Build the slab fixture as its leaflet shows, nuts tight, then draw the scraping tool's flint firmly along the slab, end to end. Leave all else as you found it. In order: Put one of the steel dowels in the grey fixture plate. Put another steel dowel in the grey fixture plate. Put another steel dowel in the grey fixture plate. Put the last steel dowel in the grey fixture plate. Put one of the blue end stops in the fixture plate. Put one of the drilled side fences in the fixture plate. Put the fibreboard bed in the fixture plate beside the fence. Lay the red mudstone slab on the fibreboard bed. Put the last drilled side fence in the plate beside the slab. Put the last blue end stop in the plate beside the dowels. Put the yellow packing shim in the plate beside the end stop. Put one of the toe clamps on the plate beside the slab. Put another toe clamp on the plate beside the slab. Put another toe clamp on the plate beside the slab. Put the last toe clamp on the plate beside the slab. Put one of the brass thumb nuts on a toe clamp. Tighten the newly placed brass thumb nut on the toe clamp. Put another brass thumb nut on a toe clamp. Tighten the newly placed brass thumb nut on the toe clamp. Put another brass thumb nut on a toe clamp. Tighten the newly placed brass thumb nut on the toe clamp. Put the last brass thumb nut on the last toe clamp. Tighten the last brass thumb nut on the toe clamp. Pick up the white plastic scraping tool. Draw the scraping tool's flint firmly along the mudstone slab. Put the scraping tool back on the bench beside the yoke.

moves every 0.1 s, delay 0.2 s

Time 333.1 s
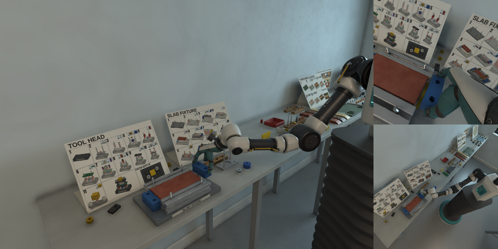C520 R513641494474594478436500577085t516499624i523599625m506598625r490543555l478542551e622602484

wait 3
R500498500
Rt499526500i500487502
hold
hold
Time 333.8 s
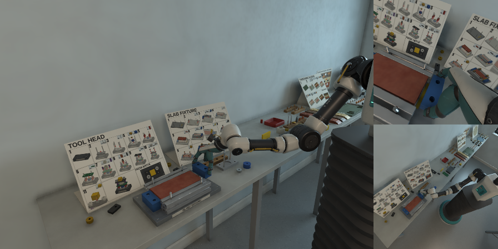C520 R512641494474594478436500577085t515499624i523599625m506598625r490543555l478542551e622602484

R502498499
R502500498
R503502498500501500500
R502504498
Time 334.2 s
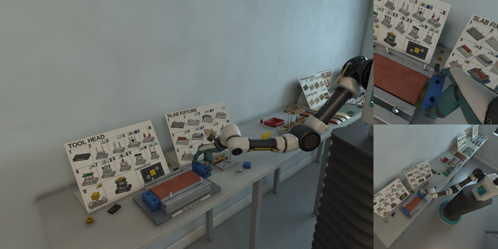C520 R513641494474594478436500577085t514499624i524599625m506598625r490543555l478542551e622602484

R502504499t502526500
R501506499
R502508499
R501498499
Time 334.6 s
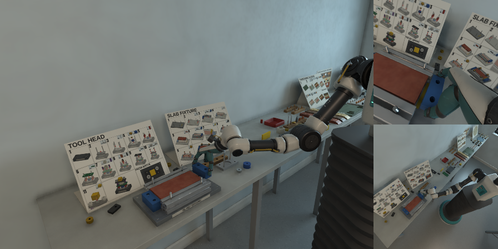C520 R513642494473594478437500578085t515499624i524599625m506598625r490543555l478542551e622602484

hold
R500498499501500500500
hold
hold
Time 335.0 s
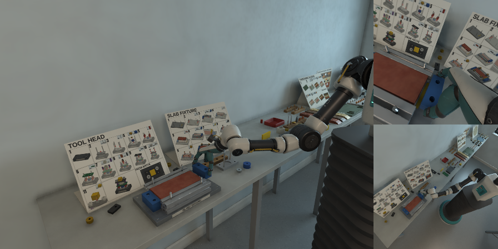C520 R512642494474594478437500578085t516499624i524599625m506598625r490543555l478542551e622602484

hold
hold
R501499499
R501500498
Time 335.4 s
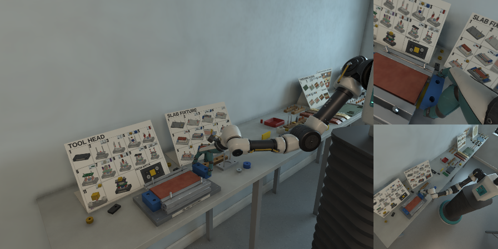C520 R513642494474594478437500578085t515499624i524599625m506598625r490543555l478542551e622602484

hold
R502501499
hold
R501500499
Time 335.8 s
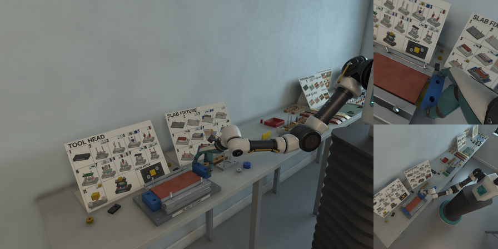C520 R513642494473594478437500578085t516499624i524599625m506598625r490543555l478542551e622602484

R501499499
R502499499
R502498498
R500497498
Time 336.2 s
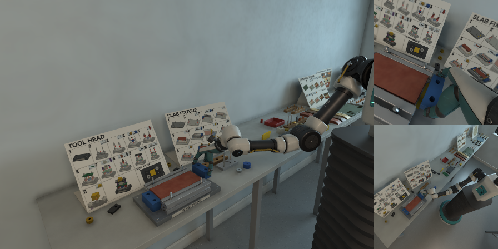C520 R513642494473594478437500578085t516499624i524599625m506598625r490543555l478542551e622602484

R500498498
R499497499
R500496500
R500497501
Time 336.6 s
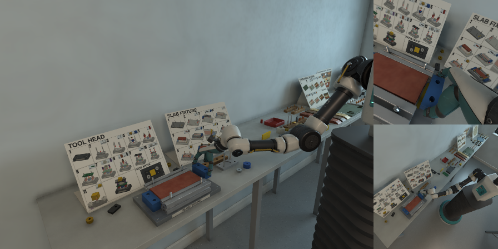C520 R513642494474594479437500578085t516499624i524599625m506598625r490543555l478542551e622602483

R501499501
R501500500
R502501499
R501501499
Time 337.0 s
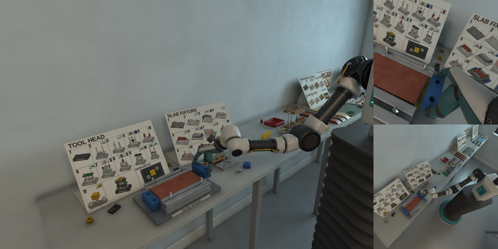C520 R512642494474594479437500578085t515499624i524599625m506598625r490543555l478542551e622602484

R501501499
R500500499
R501501499
R501501500501500501500
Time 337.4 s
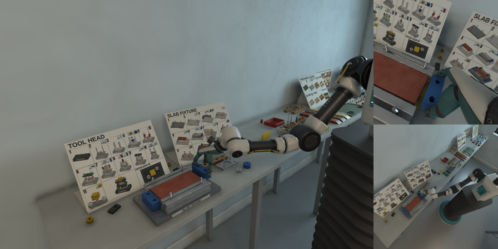C520 R512643494474594479437500578085t515499624i524599625m506598625r490543555l478542551e622602484

R501501500
R501501499501500500500
R501501499501500500500
R501501499
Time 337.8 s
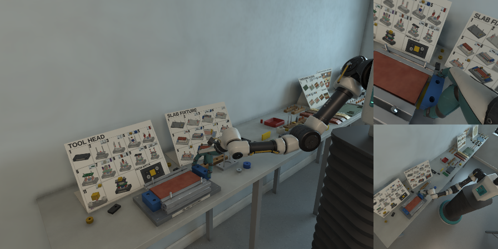C520 R512645494473594479437499577085t515499624i524599625m506598625r490543555l478542551e622602484

R502501499
R501501499501500500500
R501501499
R501500499501500501500
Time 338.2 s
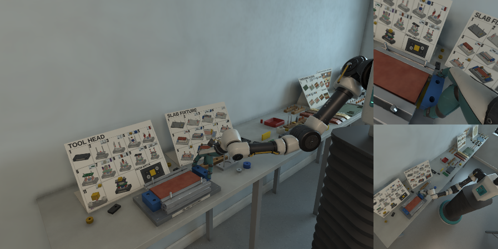C520 R512646494473594480437498577085t515499624i524599625m506598625r490543555l478542551e622602484

R501500499501500501500
R501501499
R501501499
R501501500
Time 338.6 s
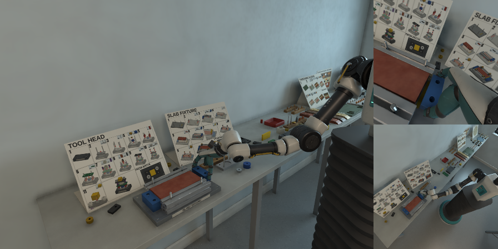C520 R512647494472594481437497577085t515499624i524599625m506598625r490543555l478542551e622602483

R501501500501500500500
R501502500
R501501499
R501501500
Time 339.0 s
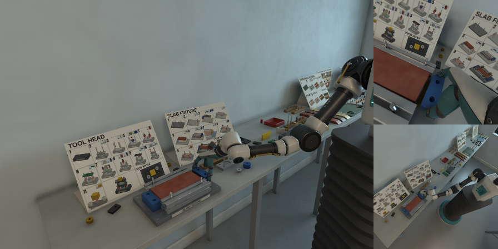C520 R512649494473594482437497577085t515498624i524598625m506598626r490543555l478542551e622602483

R501500500
R501501500
R501501499
R501501499500500500500
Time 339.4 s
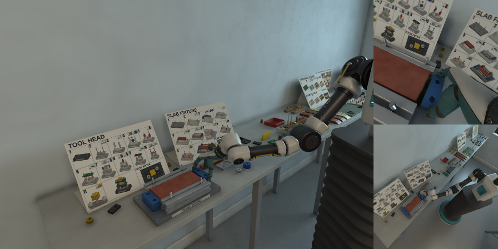C520 R512649494473594482437497577085t515498624i523598626m506598626r490543555l478542551e622602483

R501502499
R501502499499500499500
R501502499
R501502499498499499500
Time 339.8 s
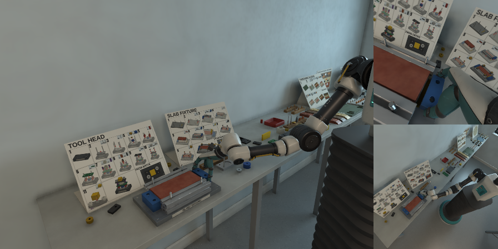C520 R512650494473594481437497577085t515498624i523598626m506598626r490543555l478542551e622602483

R502502499498499499500
R502501499497499498500
R501498499500500500500
hold
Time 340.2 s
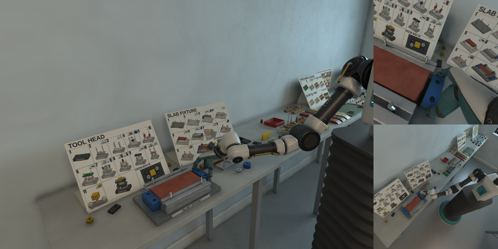C520 R512650495474594478436500577085t515498624i523598625m506598625r490543555l478542551e621602484

hold
hold
hold
Rt500525500m500487500
Rt500512501i499494501m500494500
